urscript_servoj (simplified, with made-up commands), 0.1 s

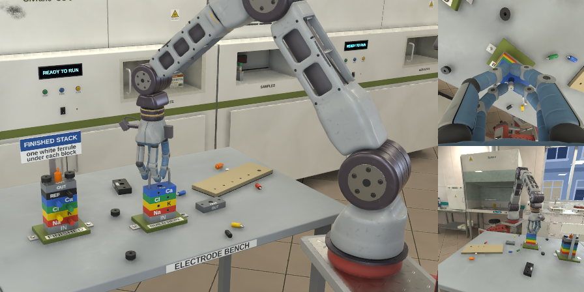R joints 44 31 100 0 49 79, 691 -386 132, -1 0 -100, -53 -85 0, 0, tips 18 -8 146, 18 5 147, -18 12 147, -18 -12 147. Torso joints 398. Base. Camera 900 1036 699, -24 -91 -32, -97 25 3
servoj([0.7595, 0.5420, 1.7472, -0.0059, 0.8637, 1.3752])
rq_move(255)
set_thumb([0.018, -0.008, 0.146])
set_index([0.018, 0.005, 0.147])
set_middle([-0.018, 0.012, 0.147])
set_ring([-0.018, -0.012, 0.147])
set_torso([0.398])
set_base([0.000, 0.000, 0.0000])

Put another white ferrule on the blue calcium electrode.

servoj([0.7610, 0.5589, 1.7548, -0.0060, 0.8390, 1.3739])
set_thumb([0.018, -0.005, 0.145])
set_index([0.018, 0.000, 0.145])
set_middle([-0.018, 0.005, 0.145])
set_ring([-0.018, -0.006, 0.145])
set_base([0.000, 0.000, -0.0001])
